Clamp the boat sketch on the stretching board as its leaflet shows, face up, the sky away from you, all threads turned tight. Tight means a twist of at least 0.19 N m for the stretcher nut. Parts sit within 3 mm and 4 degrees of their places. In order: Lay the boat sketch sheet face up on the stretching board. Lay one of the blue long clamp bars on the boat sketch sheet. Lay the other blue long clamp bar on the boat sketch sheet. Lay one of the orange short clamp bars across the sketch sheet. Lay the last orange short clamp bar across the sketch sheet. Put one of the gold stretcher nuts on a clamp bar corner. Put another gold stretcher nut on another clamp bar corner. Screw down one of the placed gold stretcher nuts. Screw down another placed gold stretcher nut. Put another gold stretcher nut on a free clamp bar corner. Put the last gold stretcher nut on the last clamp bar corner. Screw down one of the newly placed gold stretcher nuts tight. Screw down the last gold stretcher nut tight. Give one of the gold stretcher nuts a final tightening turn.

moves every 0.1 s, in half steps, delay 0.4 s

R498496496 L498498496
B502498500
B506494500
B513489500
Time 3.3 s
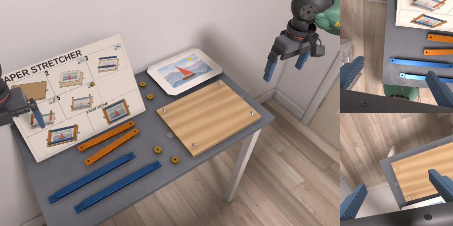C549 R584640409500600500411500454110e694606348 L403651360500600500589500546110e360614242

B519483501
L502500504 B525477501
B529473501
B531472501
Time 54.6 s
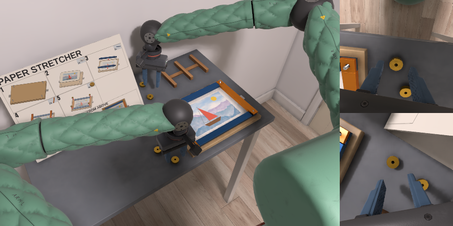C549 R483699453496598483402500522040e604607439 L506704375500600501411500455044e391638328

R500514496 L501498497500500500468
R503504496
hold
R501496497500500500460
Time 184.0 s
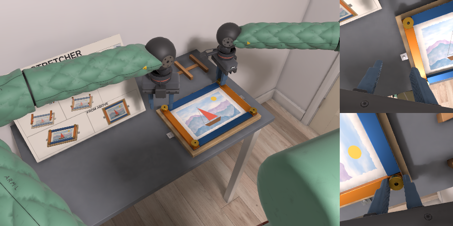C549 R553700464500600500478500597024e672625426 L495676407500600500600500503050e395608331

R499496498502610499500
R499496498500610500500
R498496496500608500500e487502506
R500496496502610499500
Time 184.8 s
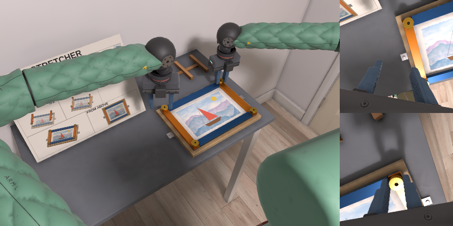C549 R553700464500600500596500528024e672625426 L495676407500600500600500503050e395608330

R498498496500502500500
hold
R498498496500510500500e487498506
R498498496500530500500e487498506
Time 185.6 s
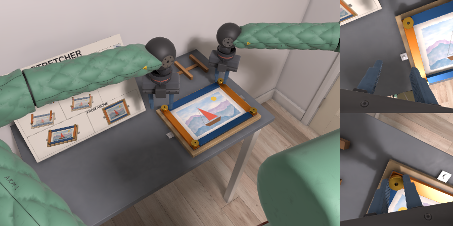C549 R553700464500600500594500465024e672625426 L495676407500600500600500503050e395608331

R499496498500538500500
R499496498500566500500
R499496498500550500500
R499496498502522499500
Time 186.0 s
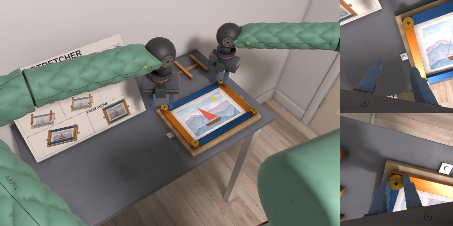C549 R553700464500600500588500452023e672625426 L494676407500600500600500503050e395608331

hold
hold
R498496496501500502513
hold
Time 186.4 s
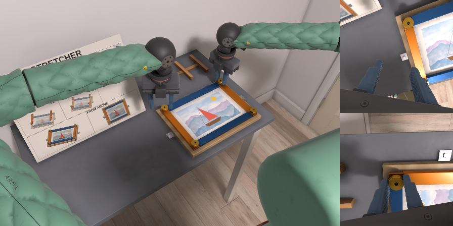C549 R553700464500600500570499428025e672625426 L495676407500600500600500503050e395608331

hold
hold
R499494498
R502480499
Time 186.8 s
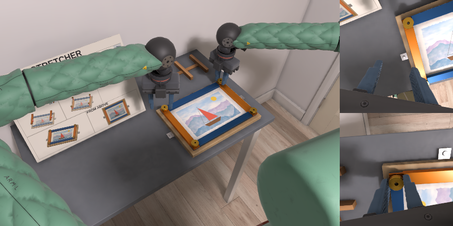C549 R553700464500600500568500427038e672625426 L494676407500600500600500503050e395608331

R508460498500502500500e498488501
R529440495e515478490
R552428487500500500512
R567426478
R567424473
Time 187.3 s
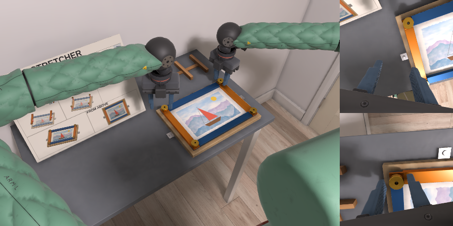C549 R553698464500600500568500426038e673624425 L494676407500600500600500503050e395607331

R555444475
R538458481
R517478489
R504490496
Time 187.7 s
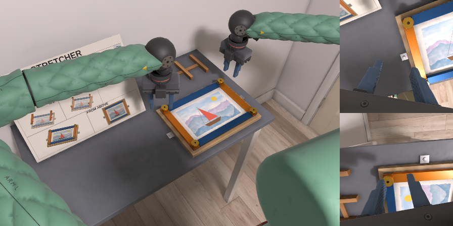C549 R564683461500600501567501426050e686620417 L495676407500600500600500503050e395608330

hold
hold
hold
hold
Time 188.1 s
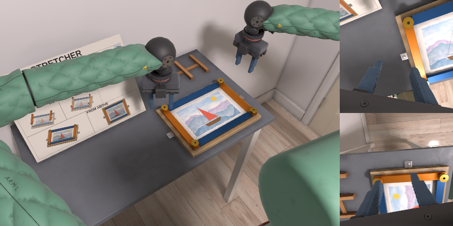C549 R571676458500600500567501426050e690619414 L494676407500600500600500503050e395608330

hold
hold
hold
hold
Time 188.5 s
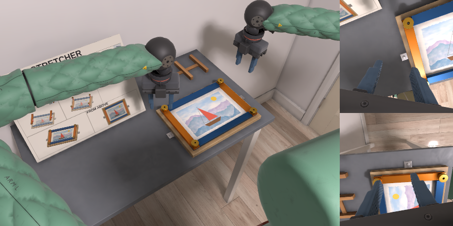C549 R571676458500600500567500426050e690619414 L495676407500600500600500503050e395608330

hold
hold
hold
hold
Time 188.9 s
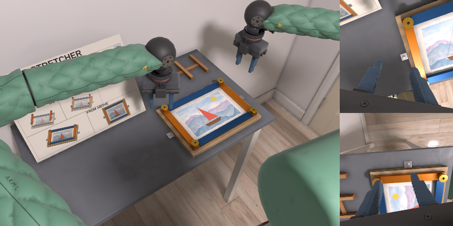C549 R571676458500600500567500426050e690619414 L495676407500600500600500503050e395608330

hold
hold
hold
hold
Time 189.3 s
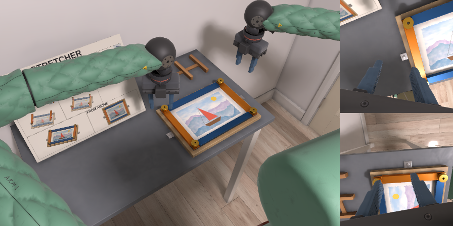C549 R571676458500600500567500426050e690619414 L495676407500600500600500503050e395608330

done
